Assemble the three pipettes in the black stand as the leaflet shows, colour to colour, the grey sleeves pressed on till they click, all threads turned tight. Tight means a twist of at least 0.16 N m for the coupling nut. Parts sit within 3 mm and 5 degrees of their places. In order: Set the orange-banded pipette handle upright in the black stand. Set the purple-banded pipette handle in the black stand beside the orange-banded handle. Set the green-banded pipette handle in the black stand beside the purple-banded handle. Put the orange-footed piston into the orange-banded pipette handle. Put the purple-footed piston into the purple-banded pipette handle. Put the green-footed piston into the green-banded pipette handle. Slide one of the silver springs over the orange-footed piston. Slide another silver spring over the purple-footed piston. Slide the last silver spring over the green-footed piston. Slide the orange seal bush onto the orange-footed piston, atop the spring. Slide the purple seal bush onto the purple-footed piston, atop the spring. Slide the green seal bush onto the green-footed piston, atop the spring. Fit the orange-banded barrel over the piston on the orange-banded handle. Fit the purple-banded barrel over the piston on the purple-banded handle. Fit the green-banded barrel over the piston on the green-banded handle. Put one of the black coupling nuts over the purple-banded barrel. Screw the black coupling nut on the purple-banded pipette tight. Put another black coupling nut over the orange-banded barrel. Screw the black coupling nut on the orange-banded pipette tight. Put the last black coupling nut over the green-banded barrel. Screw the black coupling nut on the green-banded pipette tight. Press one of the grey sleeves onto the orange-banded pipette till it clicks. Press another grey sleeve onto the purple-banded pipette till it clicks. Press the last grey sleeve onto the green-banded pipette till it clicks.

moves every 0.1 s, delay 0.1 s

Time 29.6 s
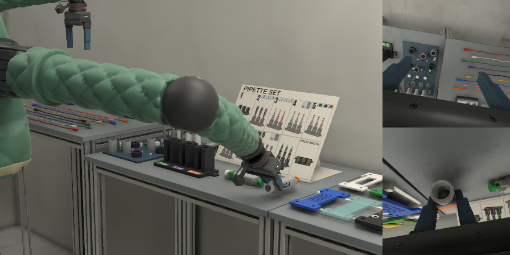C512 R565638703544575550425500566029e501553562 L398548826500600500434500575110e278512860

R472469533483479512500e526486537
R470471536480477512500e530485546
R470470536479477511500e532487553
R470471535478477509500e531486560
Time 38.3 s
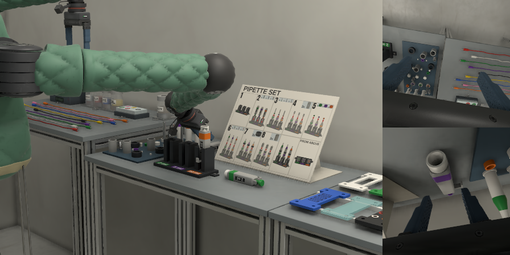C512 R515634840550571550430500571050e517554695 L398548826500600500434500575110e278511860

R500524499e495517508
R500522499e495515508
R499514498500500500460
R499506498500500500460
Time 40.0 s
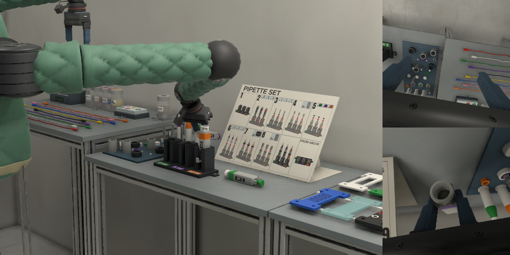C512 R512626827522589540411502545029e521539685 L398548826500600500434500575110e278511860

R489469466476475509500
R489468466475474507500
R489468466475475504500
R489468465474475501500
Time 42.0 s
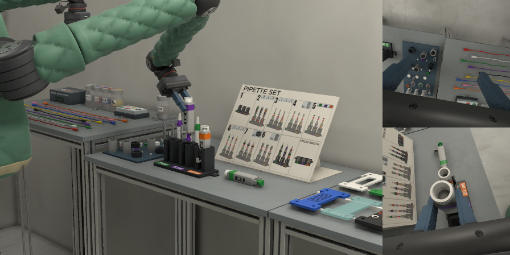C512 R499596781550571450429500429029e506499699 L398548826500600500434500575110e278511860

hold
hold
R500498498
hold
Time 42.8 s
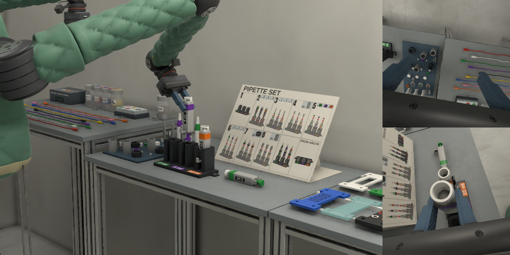C512 R499595781550571450429500429029e506499700 L398548826500600500434500575110e278511860

R500518499
R500521499
R500526499
R499528498
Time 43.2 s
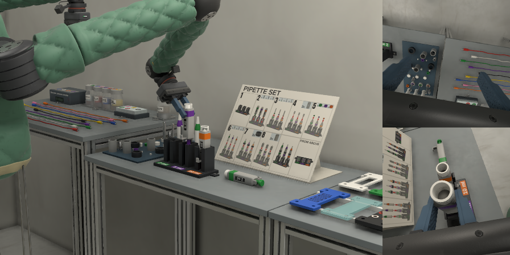C512 R499602781551570450429500429029e506503702 L398548827500600500434500575110e278511860

R499527498
R500524498
R500518499
R499512499501500500517
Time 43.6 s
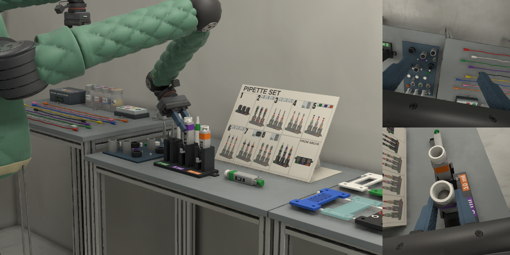C512 R499614781551570450429500429029e507511705 L398548826500600500434500575110e278511860

hold
R500500498
hold
hold
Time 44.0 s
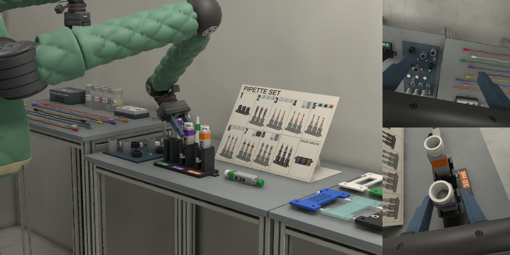C512 R499618781551570450429501429046e507513706 L398548826500600500434500575110e278511860

hold
hold
hold
hold
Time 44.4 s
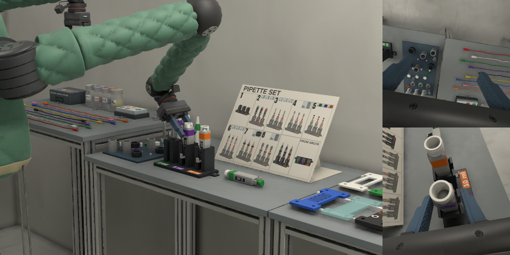C512 R499618781551570450429501429046e507513706 L398548826500600500434500575110e278511860

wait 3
R500491498e496498506
R500482498
R499467499
R499455498500501501500
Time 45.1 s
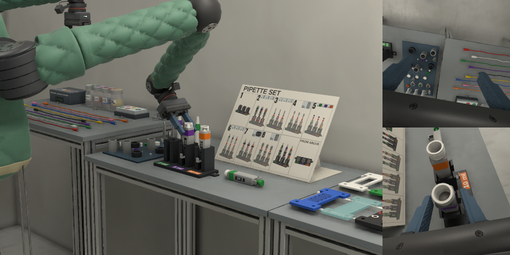C512 R499615781551570450429501429046e507510705 L398548826500600500434500575110e278511860

R501446497501504501500
R504445494502510502500
R508452490505519504500
R511465487508527506500e509498478
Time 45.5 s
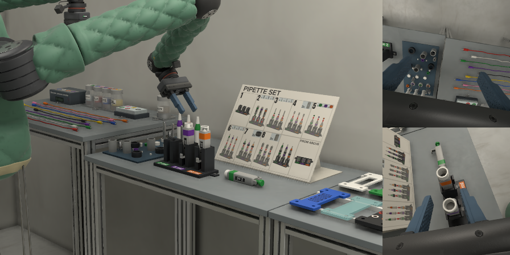C512 R500592780544573447423501437046e508498695 L397548826500600500434500575110e278511860

R512481486510531505500e511505477
R513493485511533504504e513511476
R513502485511533503500e515516474
R512506486512533502500e515517473
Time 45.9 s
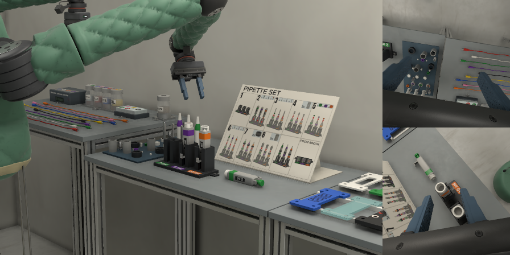C512 R505585775517582445404501471046e512499685 L398548826500600500434500575110e278511860

R512511485512533500500e514517471
R513514485512533499500e513517469
R513515486512532498500e512516469
R513515487511533496500e510514468
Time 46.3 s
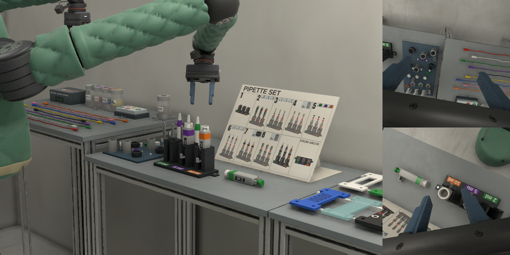C512 R511590769490591461403500525050e519505666 L398548826500600500434500575110e278511860

R513515487511533494500e508512468
R514515486510533493500e506510469
R515515486510533492500e504506470
R514515486509533491500
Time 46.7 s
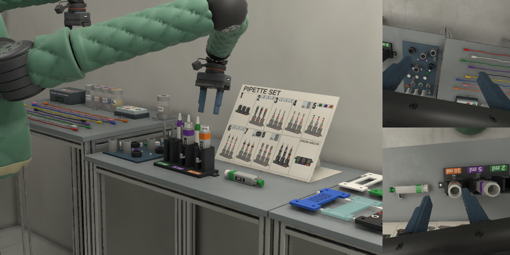C512 R516597765484597479422501563050e522507653 L398548826500600500434500575110e277511860

R514515486507533491500
R515515486506533490500
R515515486504533489500e502508485
R514514486503533488500e503512488
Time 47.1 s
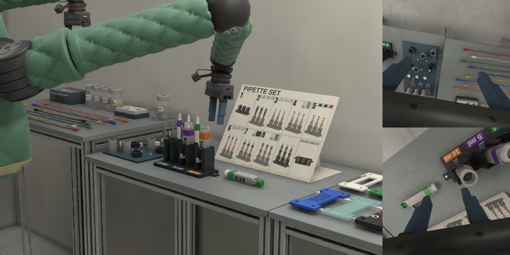C512 R523604759493600498466500594050e522508638 L398548826500600500434500575110e277511860

R515516485501533488500e503512494
R515515485500533488500e504516499
R515515485499534488500e504515504
R514516485498533488500
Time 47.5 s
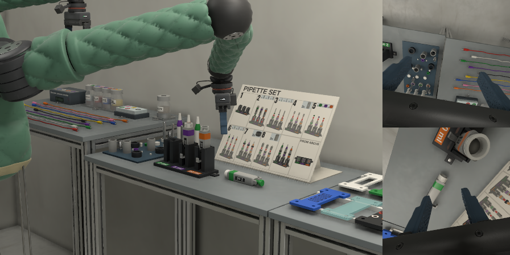C512 R529610754508600499508500600050e523512635 L398548826500600500434500575110e277512860

R514518485496533488500e504512517
R514522485494533489500e506521520
R512531487494528492500
R509538490495523494500
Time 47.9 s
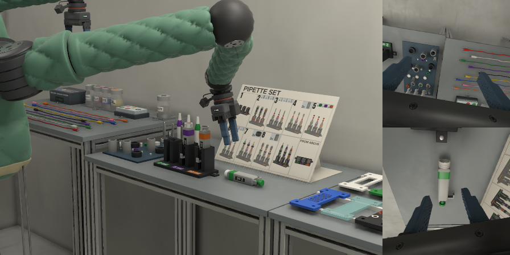C512 R536620747522596485558500582050e525519639 L398548826500600500434500575110e278511860

R505532493497514496500
R502520496e504521510
R500508498
R499502498
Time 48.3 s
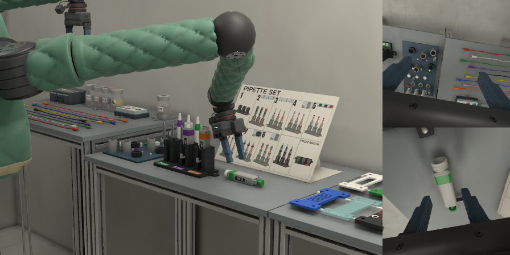C512 R538632745523595477571500571050e526526643 L398548827500600500434500575110e277511860

hold
hold
R500505499
R500512499
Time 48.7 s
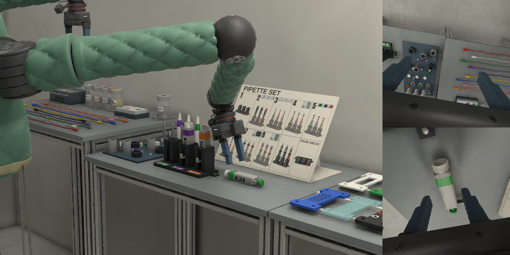C512 R538633745523595477570500571050e526526643 L398548826500600500434500575110e277511860

R500521499
R500525499
R499523499
R500514499500501500460
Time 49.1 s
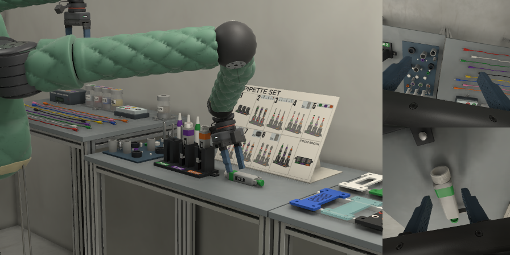C512 R538641745523595477570500571050e527530645 L398548826500600500434500575110e277511860

R499507498500501500460
R499501499500500499460
R499498499501500499469
R500497499501500500500
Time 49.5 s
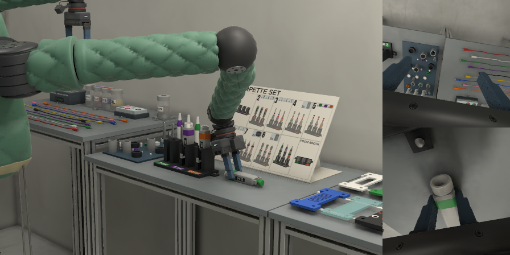C512 R538645746523594477571500571029e527533646 L398548826500600500434500575110e277511860

R500492498e499496507
R500483499e499493505
R500467500e499489498
R500453499500499500500e498483495
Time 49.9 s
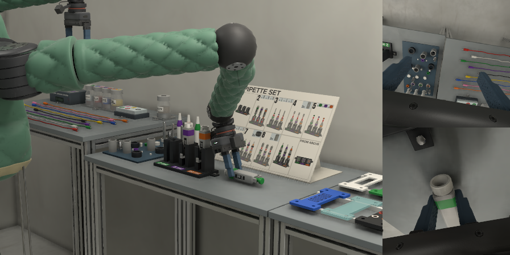C512 R538641745523595477571499571029e527529644 L398548826500600500434500575110e277511860

R497446500501497501500e497480492
R494443503502493503500e496479491
R489444510504486506500e496482490
R484448515506478509500e497488490
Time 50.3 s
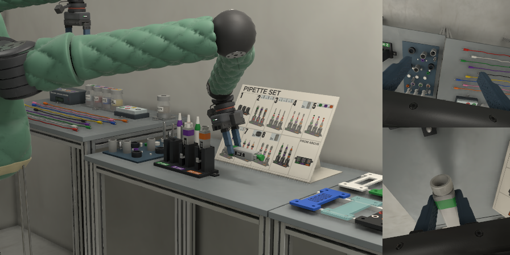C512 R537622746523595480567499574029e525521639 L398548826500600500434500575110e277511860

R481458518507473511500e498494492
R479467520507471513500
R476477520505470515500
R476481521504469516500
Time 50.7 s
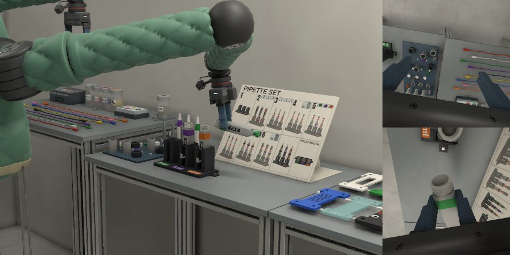C512 R528602755510599497531500595029e524517633 L398548826500600500434500575110e278512860

R476487521502468516500
R477489521501468516500
R476491520499469516500e503510535
R477492519497469515500e502508541
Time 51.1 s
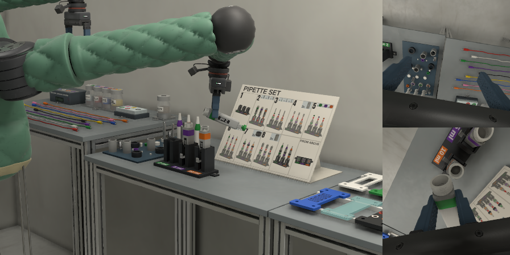C512 R519598763489599498490501600029e525520639 L398548826500600500434500575110e278512860

R476492519495469514500
R476492519494469514500
R477492519492469513500
R478492519490469512500
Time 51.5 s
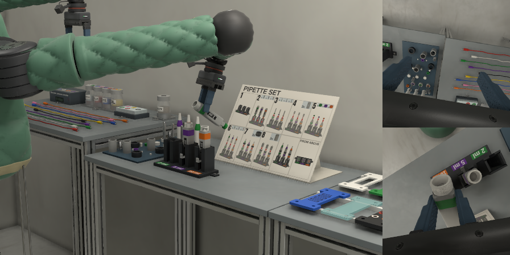C512 R508594773471594480443500582029e525524661 L398548826500600500434500575110e277511860

R477492519489469511500
R477492519488469510500e482494569
R477491518487468508500e473474574
R479491518486469506500e464463576
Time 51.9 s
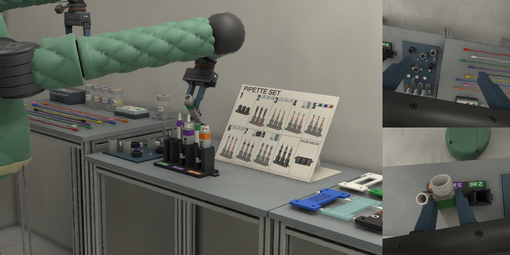C512 R500592780471584455415500553029e520523680 L398548827500600500434500575110e277511860

R479490518485469504500e456461577
R479491518485469502500e453469573
R479491519485468501500e450476570
R481492518485469499500e445476565
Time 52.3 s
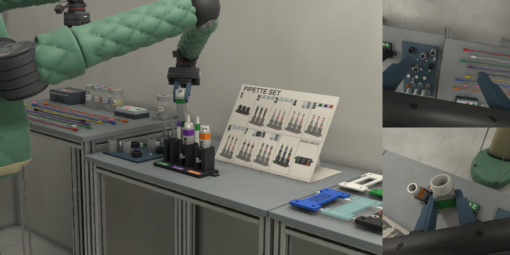C512 R489588790497568426400500504029e499503714 L397548827500600500434500575110e278511860

R482492518485469497500e438475564
R482493517485469496500e439479556
R485497514486468494500e449491546
R491502508487469493500e462499534
